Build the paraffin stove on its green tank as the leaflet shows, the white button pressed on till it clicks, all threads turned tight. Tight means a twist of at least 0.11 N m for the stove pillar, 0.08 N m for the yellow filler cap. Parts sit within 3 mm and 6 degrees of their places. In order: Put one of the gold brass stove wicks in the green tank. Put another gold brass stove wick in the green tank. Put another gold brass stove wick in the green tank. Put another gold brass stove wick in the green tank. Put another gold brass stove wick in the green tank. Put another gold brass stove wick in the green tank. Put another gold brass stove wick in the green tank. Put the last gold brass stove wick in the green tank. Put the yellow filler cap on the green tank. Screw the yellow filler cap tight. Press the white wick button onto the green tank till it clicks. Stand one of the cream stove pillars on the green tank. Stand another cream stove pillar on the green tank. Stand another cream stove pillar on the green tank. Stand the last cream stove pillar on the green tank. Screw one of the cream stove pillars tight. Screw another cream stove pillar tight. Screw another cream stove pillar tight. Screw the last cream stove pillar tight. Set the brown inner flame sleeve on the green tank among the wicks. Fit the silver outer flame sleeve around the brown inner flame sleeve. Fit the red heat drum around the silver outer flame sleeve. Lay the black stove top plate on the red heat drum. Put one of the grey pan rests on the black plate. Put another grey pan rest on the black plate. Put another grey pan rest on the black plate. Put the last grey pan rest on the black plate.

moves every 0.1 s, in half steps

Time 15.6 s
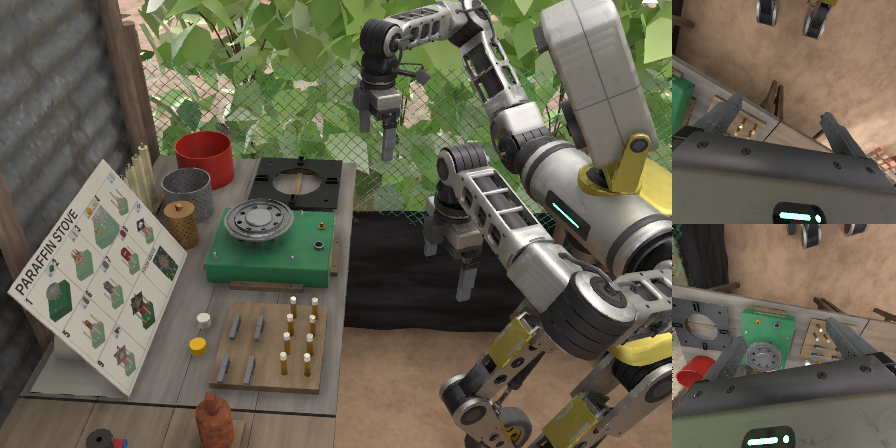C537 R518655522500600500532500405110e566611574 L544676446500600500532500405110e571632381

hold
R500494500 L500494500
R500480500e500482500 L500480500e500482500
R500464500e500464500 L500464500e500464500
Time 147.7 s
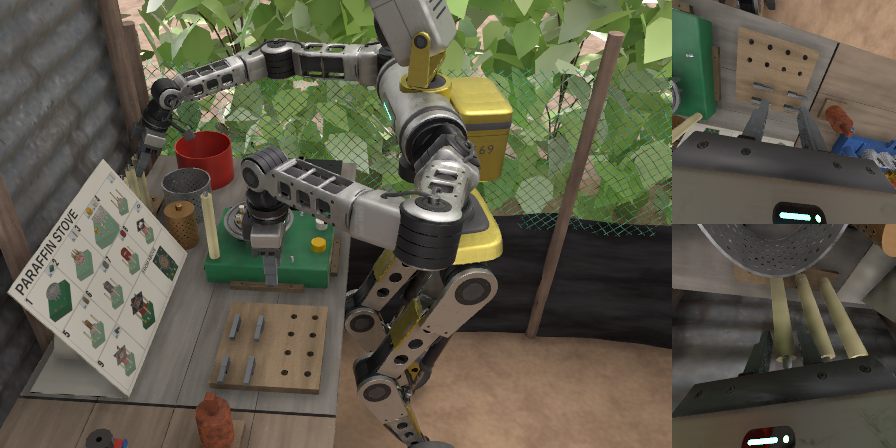C537 R373706578454587484534500406034e463649617 L470683456500600501495501400040e527626412

hold
hold
hold
hold
R500476500
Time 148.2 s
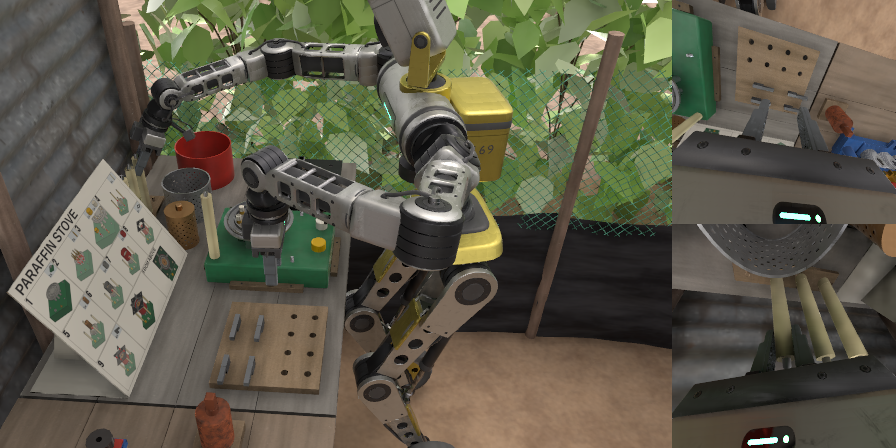C537 R373706578454587484534500406022e463649617 L470683456500600501495501400040e527626412

R501450498
R506420494e499456509
R515406491e503446511
R530404481
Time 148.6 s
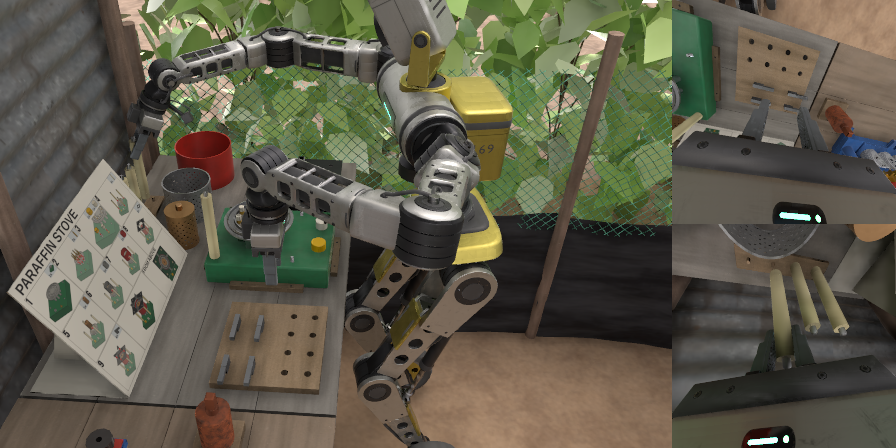C537 R375691577454587484534500406022e464641619 L470683456500600501495501400040e527626412

R549412469
R564426457
R577446451
R583464445
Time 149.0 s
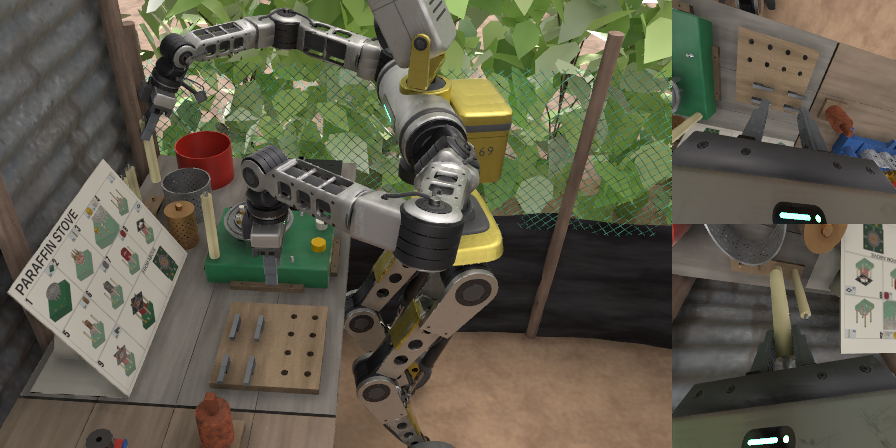C537 R386677570454587484534501406022e467632625 L470683456500600501495501400040e527626412

R587476443
R589486442
R590492441
R592494439499498497500
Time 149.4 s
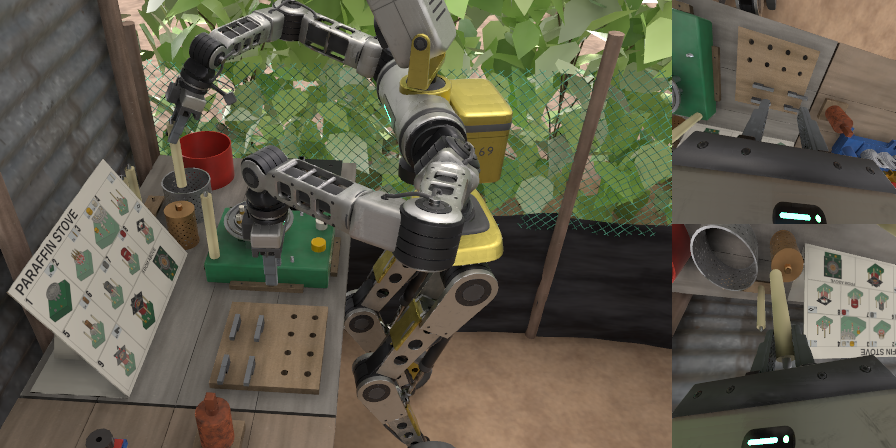C537 R407672556454587484534501406022e469628627 L470683456500600501495501400040e527626412

R592494439
R590496441
R590496441
R590496441
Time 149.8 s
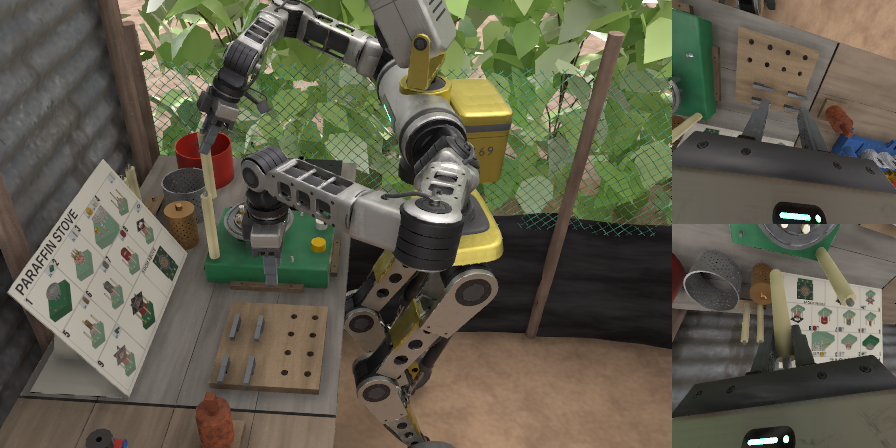C537 R424671544455588484534500406022e468624622 L470683456500600501495501400040e527626412

R590496441
R590496441
R592498442
R592502442
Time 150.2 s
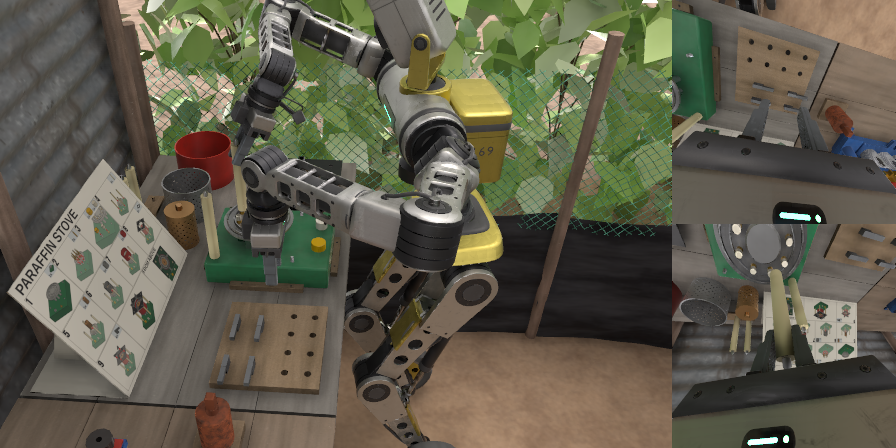C537 R446670530455588484534500406022e465619611 L470683456500600501495501400040e527626412

R589506442
R587518443
R582530447
R564544457e497500425
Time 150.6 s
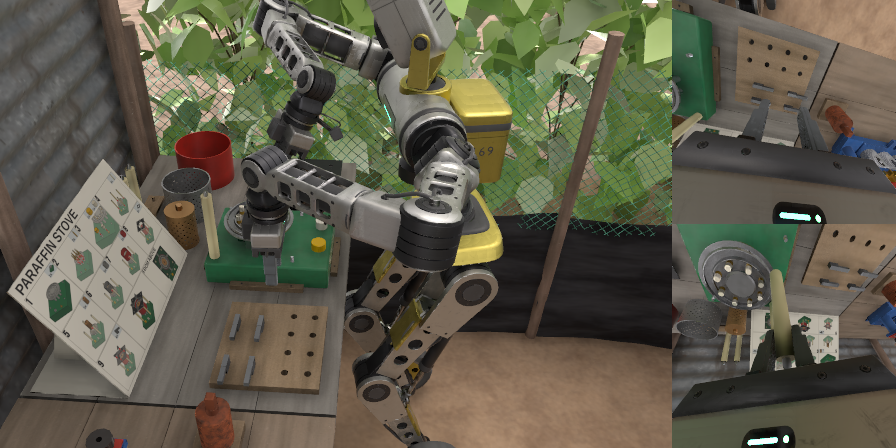C537 R465674517455588484534500406022e464617593 L470683456500600501495501400040e527626412

R544552471
R523550486
R509540496
R503520499
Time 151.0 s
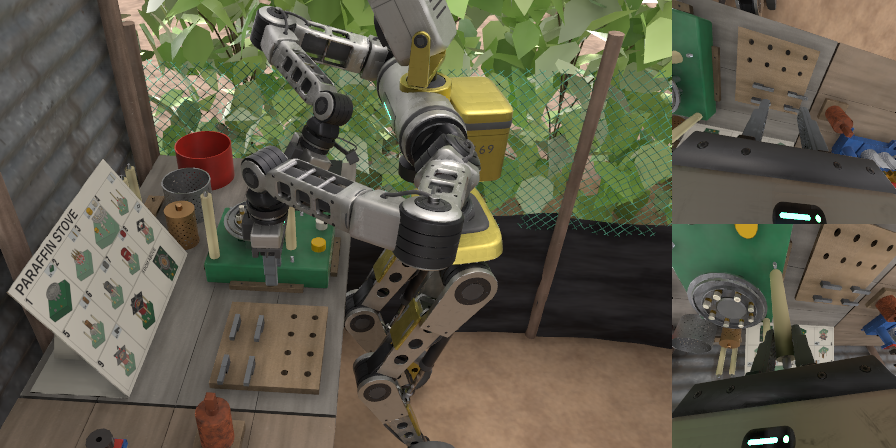C537 R471684513455588483534500406022e463620584 L470683456501600501495501400040e527625412

R500506500
hold
hold
hold
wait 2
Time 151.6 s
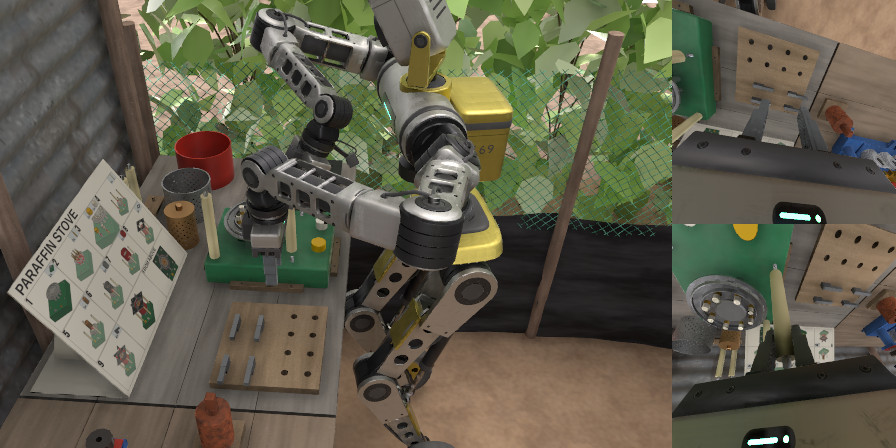C537 R471685513455588483534500406022e463620584 L470683456500600501495501400040e527625412

R500514500
R501528498
R501530498
R500522500
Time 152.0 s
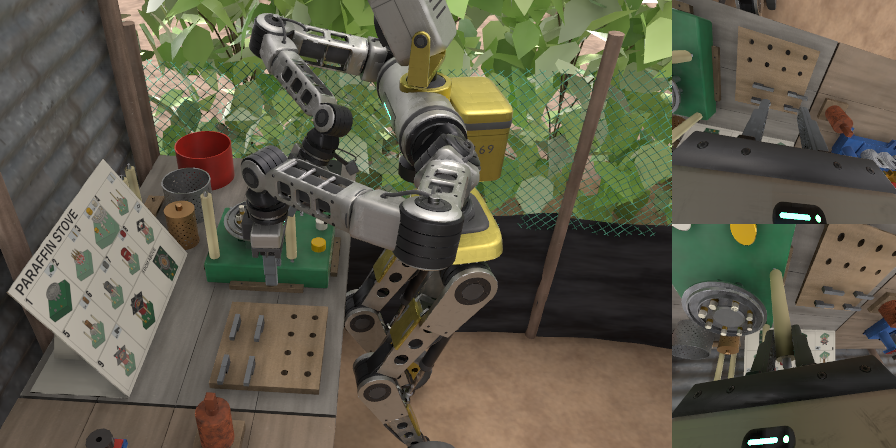C537 R471690513455588483535500406022e462623583 L470683456500600501495501400040e527625412

R499520502
R500516500
R500510500
hold
